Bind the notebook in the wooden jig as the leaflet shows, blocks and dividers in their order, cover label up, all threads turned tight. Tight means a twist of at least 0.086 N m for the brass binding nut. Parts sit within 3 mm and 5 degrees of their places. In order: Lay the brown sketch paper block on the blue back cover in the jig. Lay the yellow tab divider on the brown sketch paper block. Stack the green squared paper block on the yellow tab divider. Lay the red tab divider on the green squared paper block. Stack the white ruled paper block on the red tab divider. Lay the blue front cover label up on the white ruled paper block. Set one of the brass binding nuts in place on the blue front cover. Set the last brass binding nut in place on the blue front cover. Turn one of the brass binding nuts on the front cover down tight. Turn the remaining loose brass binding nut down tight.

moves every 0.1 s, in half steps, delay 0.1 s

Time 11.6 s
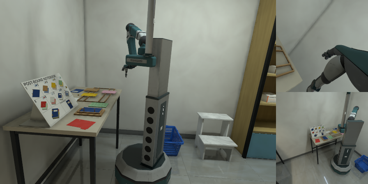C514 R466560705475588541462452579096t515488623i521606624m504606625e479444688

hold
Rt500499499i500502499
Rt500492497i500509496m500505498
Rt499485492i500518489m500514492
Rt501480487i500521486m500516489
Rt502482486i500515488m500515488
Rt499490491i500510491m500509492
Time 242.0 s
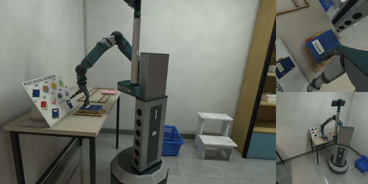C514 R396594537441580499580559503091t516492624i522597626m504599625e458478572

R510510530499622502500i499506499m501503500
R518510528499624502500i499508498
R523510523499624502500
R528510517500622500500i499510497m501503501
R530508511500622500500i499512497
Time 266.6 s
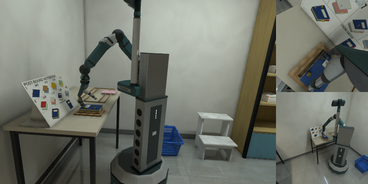C514 R415594537558581490420559512094t516492624i518598626m505604625e461473577

R493512473501614496500
R489510476501616496500i502507498m500494501
R484512479501616496500m500493501
R479512483501616496500i503508497m499491502
R478508487501608498500i503507497
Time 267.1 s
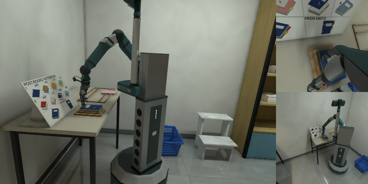C514 R408595530522580444469560574094t516492624i520600626m506604624e461474576

R487506491501570498500m498491502
R494502493500530500500i501507497
R498490499i500503499
R501476504498494501500i499501500
R512476505500458500500
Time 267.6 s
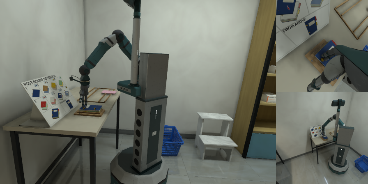C514 R406593529506580440493560580092t516492624i522603625m504596626e461473575

R522484506500420500500i499499500m500502500
R528490511500398500500i500498500m500505499
R531494514500392500500m500506499
R532496518500392500500i500499500
R529496521500392500500
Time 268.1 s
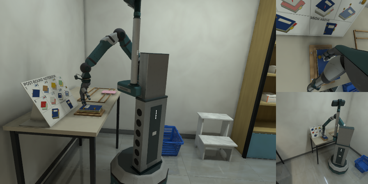C514 R415591533549580464436560547094t516492624i521601625m504601625e463471578

R525496524500394500500
R524498527500392500500
R519498526500392500500
R513498525500390500500
R508498523500390500500
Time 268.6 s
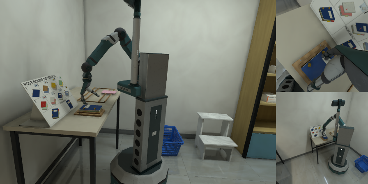C514 R420590542557580520425560474094t516492624i521601625m504601625e464470579

R506498521500390500500
R502498516500388500500
R499498513500388500500
R495498505500386500500
R494500500502386499500
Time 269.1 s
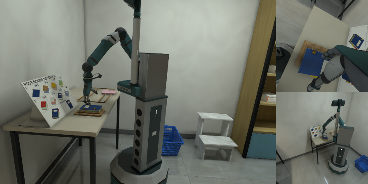C514 R419590547513580558482560422094t516492624i521601625m504601625e466469578

R494500493502384499500
R497500488500384500500
R499500482500384500500
R502502479500384500500
R506502476500382500500
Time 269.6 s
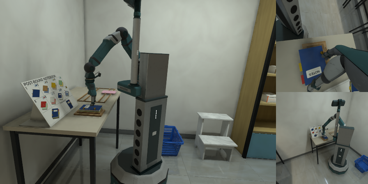C514 R416590543456580541558560445094t516492624i521601625m504601625e468469575

R512502474500382500500
R516502475500384500500
R517502477500392500500
R513502486500430500500
hold
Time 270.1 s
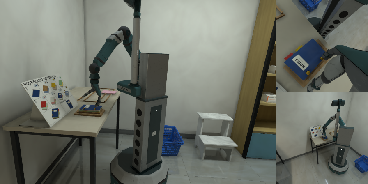C514 R419590535440580490579560513094t516492624i521601625m504601625e472467575

hold
hold
R511502493500456500500
R518502489500418500500
R516502491500434500500
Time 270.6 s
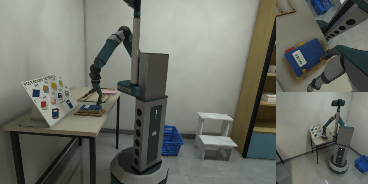C514 R421591533446580473571560536094t516492624i521601625m504601625e473466575

R507500496500474500500
hold
hold
R491500498
R482502495500502500500
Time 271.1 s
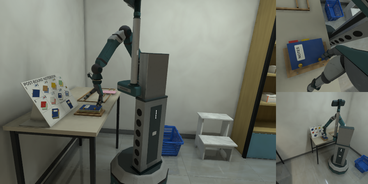C514 R421591532450580467566560544094t516492624i521601625m504601625e473466575

R477504492
R479506493500502500500
R486512495
R493516498
R498514499
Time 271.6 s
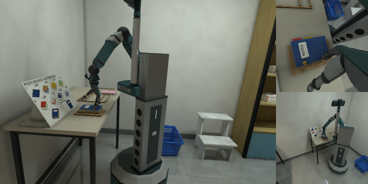C514 R417593531450580468567560543093t516492624i521600625m504601625e470469573

R498512501500508500500
R492512510500548500500
R489512522499592502500i501503500
R493510529499618502500
R500510531499624502500i501506499
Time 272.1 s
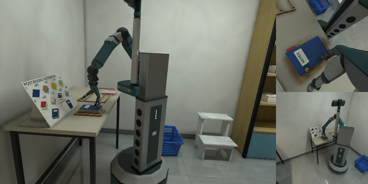C514 R416593536441581499580559503091t516492624i521597627m504600625e469470572

R508510531499622502500i501507498
R514510529499622502500i501509497m501502500
R519510526499622502500
R525508522499622502500i501513496
R529508515500622500500
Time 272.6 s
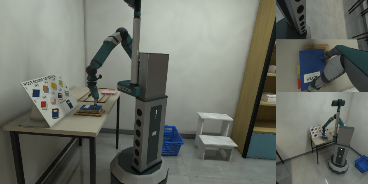C514 R421594544470580552540560431091t516492624i521594627m504602625e468470574

R533508508500622500500i501515495
R533508499500622500500i501517494
R533508493500620500500i502519493m500499500
R529508486500618500500i502521492
R525508479499618498500i502522491
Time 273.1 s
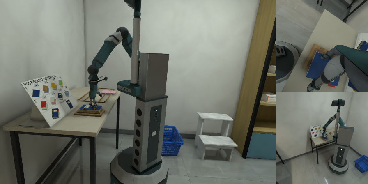C514 R431594544531580551458559432091t516492624i520594627m504602625e469468576

R520508474501618498500i503523491
R514508469501618498500i503523490
R508508469501616498500i503523490
R501510466499614498500i503520491
R494510469499616498500i502520491
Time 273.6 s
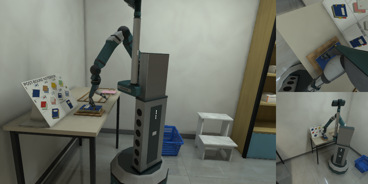C514 R436593534560580498420560501092t516492624i520598627m504601625e471467576

R488510472501616498500i503519491
R482510474501614498500
R478510479501616498500i503517491
R475510484501616498500i503514494
R472508489499616498500i503515495
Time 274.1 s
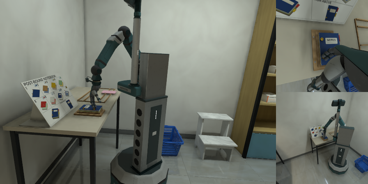C514 R430594526530580448460560569093t516492624i521601622m504599625e472467575

R470508496500616500500i502513496m500503500
R467508501500618500500i502514497
R469508508500618500500i502512498m500504500
R472508512500610500500i503511498
R482510511500572500500i503510498
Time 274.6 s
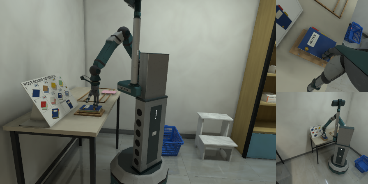C514 R420593527471580448539560570094t516492624i520602623m504601625e471469573

R493508506i503509498
R499498504m501503500
R504488505499492502500i503507499
R512486499499452502500i501501501
R523488492498410501500i498492503m500499500
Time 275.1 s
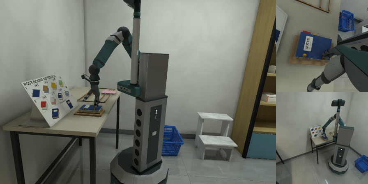C514 R420592527471580448539560570096t516492624i523610622m504604625e472468574

R528494490500388500500i498491503m500498500
R530498496500384500500
R528500503498384501500
R527500509498384501500m500499500
R525500514500386500500
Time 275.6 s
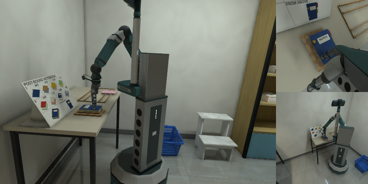C514 R430591527530580448461560569092t516492624i521598627m504602625e473466576

R522500519500386500500
R516500522500386500500
R511500526500386500500
R503500528500386500500
R498500530500386500500
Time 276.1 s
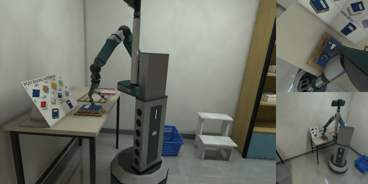C514 R435591535560580498420560502092t516492624i521598627m504601625e472466577

R491500529500386500500
R488500526500384500500
R481500520500384500500
R477500515500382500500
R474500511500380500500
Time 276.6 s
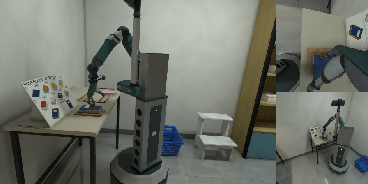C514 R430591543532580551457560433092t516492624i521598627m504601625e469468577

R472500505500380500500
R474500497500380500500
R475500490500378500500
R479500483500376500500
R482500480500376500500
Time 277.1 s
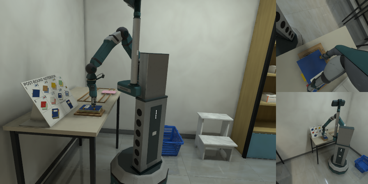C514 R421591541470580552540560431092t516492624i521598627m504601625e469469574

R489500476500376500500
R495500472500376500500
R503500472500376500500
R510500475500376500500
R518500481500378500500
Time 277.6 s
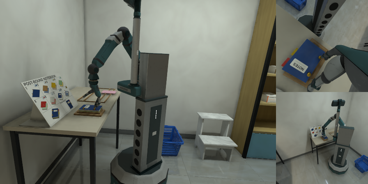C514 R419591533440580496580560505092t516492624i521598627m504601625e472468573

R519498485500388500500
R514498492500428500500
R505500496500472500500
hold
hold
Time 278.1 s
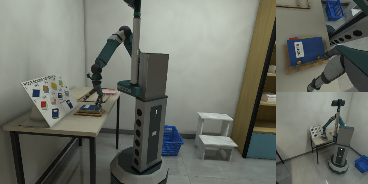C514 R422591529451580466566560546092t516492624i521598627m504601625e474467574

R490500501500502500500
R480502503500504500500
R474506505500506500500
R478508504
R486510502500502500500
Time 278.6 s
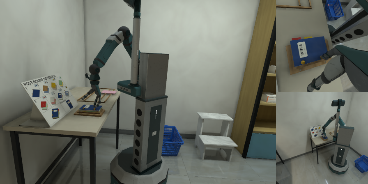C514 R417592530450580467567560544092t516492624i521598627m504601625e471469573

R494514500500502500500
R498514499
R498512501500508500500
R495510512500548500500i500501499
R492508523499592502500m500503500
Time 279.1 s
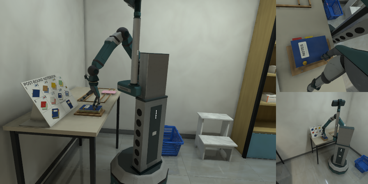C514 R416594531446580475573559535090t516492624i521595627m504599625e469470572

R493508529499616502500
R500506531499622502500i500511496m500504500
R506506531500622500500i500512495m500505500
R514506529500622500500i500513495
R523506525500622500500i500514494
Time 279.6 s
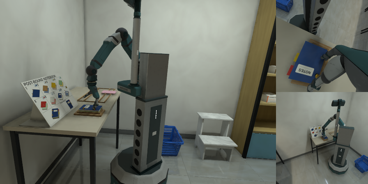C514 R417594541451580535566560454090t516492624i521594627m504600625e467471573

R528508519499624502500i500515494m500504501
R530508512500624500500i501516493m500503500
R533506508500622500500i501516494
R535504499500620500500i502517495m501501500
R535504491500618500500
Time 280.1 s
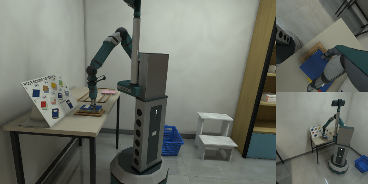C514 R427594545508580559489560421092t516492624i520596624m503603625e468469575

R531504483500618500500i502517496m501500500
R525504477500618500500i503517496
R519504472500618500500i503517497m502499500
R514504467500616500500
R507504465500616500500i504518496m502499500
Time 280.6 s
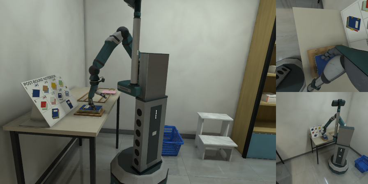C514 R435594539555580523426560470091t516492624i519595626m503602625e470468576

R502506462500614500500i504519495
R494506462500614500500i505520494
R487506466500614500500i505521494
R480508470500614500500i506521493m503500500
R474508474500614500500i506522492
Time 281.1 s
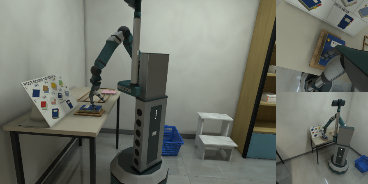C514 R434594529548580464436560548091t516492624i520595627m503601625e471467575

R470508479500614500500i506523491
R465508487498614501500i506524491
R464508495499614502500
R461508502499616502500i507524490
R463508510498616501500i507526489m503499500
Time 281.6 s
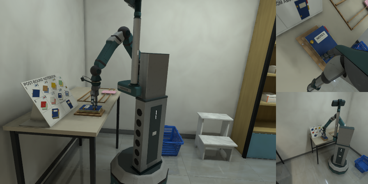C514 R424594524494580441509560580092t516492624i520597627m503602625e471469573

R469508515500610500500i507526489
R483512513500570500500i505524488m500499500
R492504502499528502500i497494503m500504500
R498492501i495484507m499505500
R504482499499492502500i495483507m499505500
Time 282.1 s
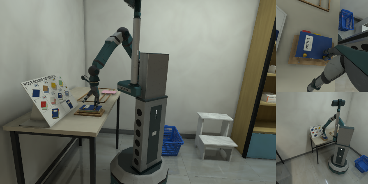C514 R419594527465580452548559565096t516492624i524610622m505600625e470469573

R514482496498452501500
R523488492500410500500m499500500
R526494491500388500500m500499500
R528500496500384500500i500503499
R530500504498384501500
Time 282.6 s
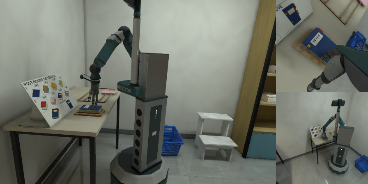C514 R426591525506580440492560580092t516492624i521598627m504601625e472467575

R527500509498384501500
R523500515500386500500
R520500519500386500500
R516500522500386500500
R512500528500386500500
